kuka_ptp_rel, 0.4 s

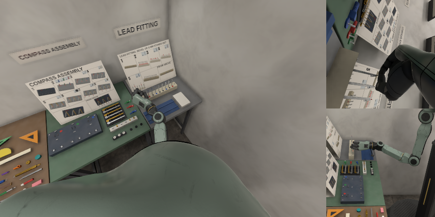R joints -20 -2 107 77 -35 -143, 601 312 918, 94 32 -11, -27 91 30, 0, tips 21 49 128, 25 63 130, 8 53 80, -13 50 71. Torso joints 563. Base. Head 14 56. Camera 99 17 1531, 54 14 -83, 25 -97 0

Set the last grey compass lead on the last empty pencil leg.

PTP_REL {A1 0.36, A2 0.09, A3 0.00, A4 0.10, A5 -0.36, A6 0.00}
GRIP(0.5)
SET_index({index_x -0.5, index_y 0.4, index_z 1.4})
SET_middle({middle_x 0.0, middle_y -0.1, middle_z 1.0})
SET_ring({ring_x 0.0, ring_y 0.0, ring_z 1.0})
